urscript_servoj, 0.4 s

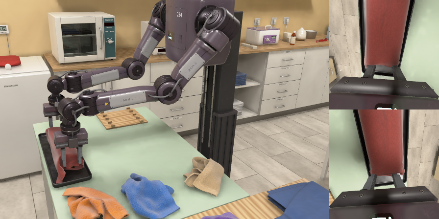R joints 32 -3 -4 57 14 -85 -98, 617 -195 857, 5 -1 -100, 100 -2 5, 44. L joints 35 -10 -12 50 23 -83 -97, 617 108 856, 5 1 -100, -100 -1 -5, 44. Torso joints 842. Base. Camera 775 1164 1482, -42 -83 -38, -89 45 2
servoj([0.5507, -0.0538, -0.0757, 0.9913, 0.2522, -1.4876, -1.7139]) # right
rq_move(154) # right
servoj([0.6049, -0.1708, -0.2013, 0.8798, 0.4033, -1.4464, -1.7013]) # left
rq_move(152) # left
set_torso([0.842])
set_base([0.000, 0.000, 0.0000])

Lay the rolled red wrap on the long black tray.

servoj([0.6079, -0.0692, -0.0519, 0.8742, 0.2279, -1.4272, -1.7084]) # right
servoj([0.6686, -0.1933, -0.1574, 0.7514, 0.3605, -1.3767, -1.6835]) # left
